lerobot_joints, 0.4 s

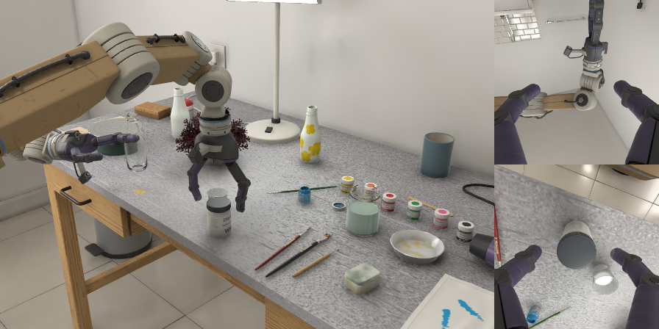R joints 110 1 -137 44 -67 44 29, 541 -226 78, 0 0 -100, -28 96 0, 84, tips 0 -51 146, 0 49 147. L joints 43 31 -65 99 -3 20 -41, 436 -30 166, 26 -95 19, 96 27 1, 89, tips 0 53 146, 0 -53 146. Torso joints 376. Camera -81 -949 589, 63 65 -42, 71 -70 -1
{"right_j1.pos": 110.4, "right_j2.pos": 1.3, "right_j3.pos": -137.1, "right_j4.pos": 44.2, "right_j5.pos": -66.7, "right_j6.pos": 44.2, "right_j7.pos": 29.1, "right_grip.pos": 66, "right_thumb_x.pos": 0.0, "right_thumb_y.pos": -50.6, "right_thumb_z.pos": 146.0, "right_index_x.pos": 0.0, "right_index_y.pos": 49.5, "right_index_z.pos": 147.0, "left_j1.pos": 43.2, "left_j2.pos": 31.2, "left_j3.pos": -64.9, "left_j4.pos": 98.6, "left_j5.pos": -3.2, "left_j6.pos": 19.7, "left_j7.pos": -41.3, "left_grip.pos": 71, "left_thumb_x.pos": 0.0, "left_thumb_y.pos": 53.3, "left_thumb_z.pos": 145.8, "left_index_x.pos": 0.0, "left_index_y.pos": -52.6, "left_index_z.pos": 146.2, "t1.pos": 376.1}

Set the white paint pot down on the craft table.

{"right_j1.pos": 117.2, "right_j2.pos": 2.4, "right_j3.pos": -135.6, "right_j4.pos": 48.3, "right_j5.pos": -71.4, "right_j6.pos": 46.2, "right_j7.pos": 27.9, "right_grip.pos": 67, "right_thumb_x.pos": 0.0, "right_thumb_y.pos": -50.9, "right_thumb_z.pos": 146.0, "right_index_x.pos": 0.0, "right_index_y.pos": 50.3, "right_index_z.pos": 147.0, "left_j1.pos": 43.2, "left_j2.pos": 31.2, "left_j3.pos": -64.9, "left_j4.pos": 98.6, "left_j5.pos": -3.2, "left_j6.pos": 19.7, "left_j7.pos": -41.3, "left_grip.pos": 71, "left_thumb_x.pos": 0.0, "left_thumb_y.pos": 53.2, "left_thumb_z.pos": 145.8, "left_index_x.pos": 0.0, "left_index_y.pos": -52.9, "left_index_z.pos": 146.1, "t1.pos": 376.1}
